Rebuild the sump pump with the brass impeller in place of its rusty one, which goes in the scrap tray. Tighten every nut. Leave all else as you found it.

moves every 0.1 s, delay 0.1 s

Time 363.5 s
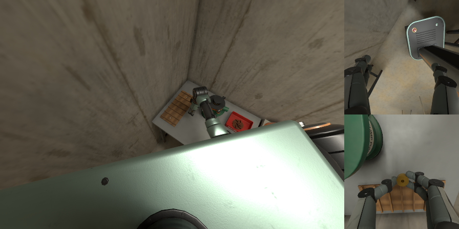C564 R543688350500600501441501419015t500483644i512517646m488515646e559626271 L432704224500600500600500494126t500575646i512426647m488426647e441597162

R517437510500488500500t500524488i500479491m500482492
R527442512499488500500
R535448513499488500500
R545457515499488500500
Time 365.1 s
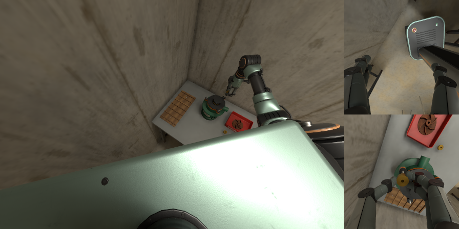C564 R597658367499600500485500401015t500483644i512517646m488515646e600606287 L432704224500600500600500494126t500575646i512426647m488426647e440597162

R500499499
hold
R500499499500499500500
hold
hold
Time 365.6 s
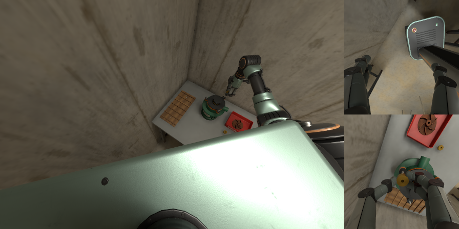C564 R597658367499600500486500401015t500483644i512517646m488515646e600606287 L432704224500600500600500494126t500575646i512426647m488426647e440597162

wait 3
R498504499
R497510499
R497514499
R497513500
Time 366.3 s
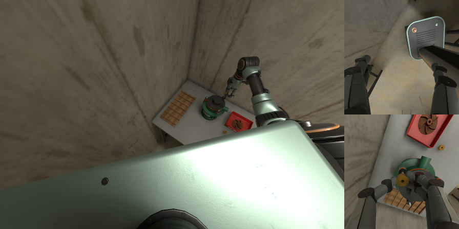C564 R596662367499600500486500401015t500483644i512517646m488515646e598607287 L432704224500600500600500494126t500575646i512426647m488426647e440597162

R498512500
R498510499
R498508499
R499506499
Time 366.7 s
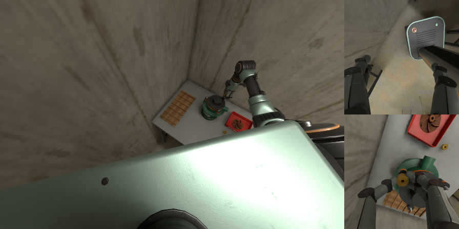C564 R596667367499600500486500401015t500483644i512517646m488515646e596608287 L432704224500600500600500494126t500575646i512426647m488426647e440597162

R500505499
R500504500501501500500
R500502500501506500500
R500500500500513500500t500517492i500483493m500487495
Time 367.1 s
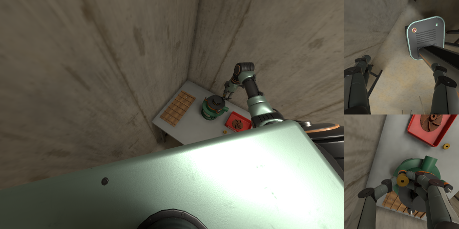C564 R596669367499600500483500401015t500483644i512517646m488515646e596609287 L432704224500600500600500494126t500575646i512426647m488426647e440597162

R500500500500525500500t500520491i500481492m500485494
R500500500500537500500t500521490i500480492m500484494
R501500500500548500500t500522489i500479491m500483493
R501500500500557500500t500523489
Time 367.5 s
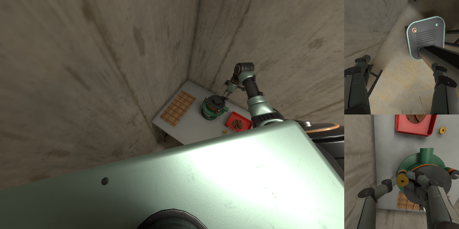C564 R596669367499600500440500420015t500483644i512516646m488515646e596609287 L432704224500600500600500494126t500575646i512426647m488426647e440597162

R501500499500562499500i500478491m500483493
R501500499500563499500
R501500499500561500500
R501500499501561500500
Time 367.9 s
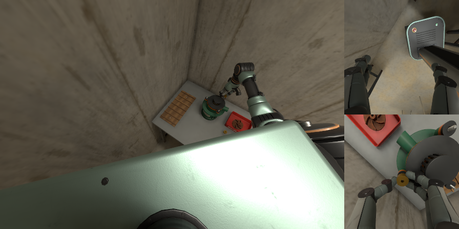C564 R596669366500600500400500493015t500484644i512516646m488515646e596609287 L432704224500600500600500494126t500575646i512426647m488426647e440597162

R500500499500560500500
R500500499500559500500
R500500499500560500500
R500500499500559499500
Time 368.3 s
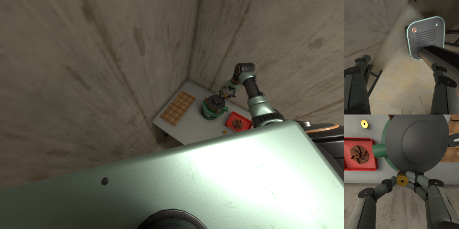C564 R596669366500600500422500563015t500483644i512516646m488514646e596609287 L432704224500600500600500494126t500575646i512426647m488426647e440597162

R500500499500558499500
R499500499500559500500
R499500499500560500500
R499500499500561500500
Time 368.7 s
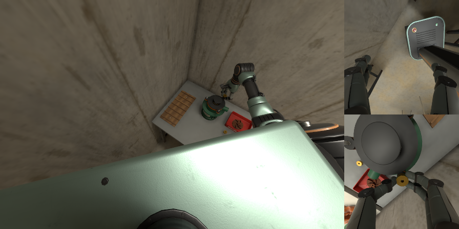C564 R596669366500600500504500600015t500483644i512516646m488514646e596609287 L432704224500600500600500494126t500575646i512426647m488426647e440597162

R499500499500562500500
R499500499500562500500
R499500500500562500500
R499500500500562500500
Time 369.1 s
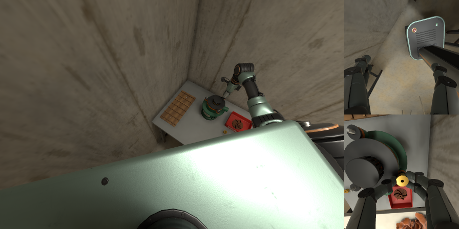C564 R596669366500600500579500561015t500483644i512516646m488514646e596609286 L432704224500600500600500494126t500575646i512426647m488426647e440597162

R499500500500562500500
R499500500500562500500
R499500501500562500500
R499500501500562500500
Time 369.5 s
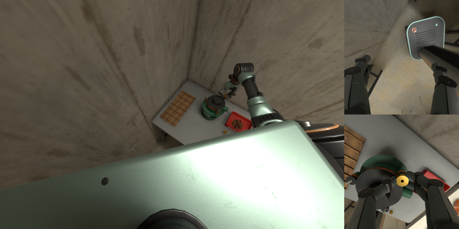C564 R595669366500600500599500490015t500483644i512516646m488514646e596609287 L432704224500600500600500494126t500575646i512426647m488426647e440597162

R500500501500563500500
R500500501500563500500
R500500501500557500500
R500500501500545500500
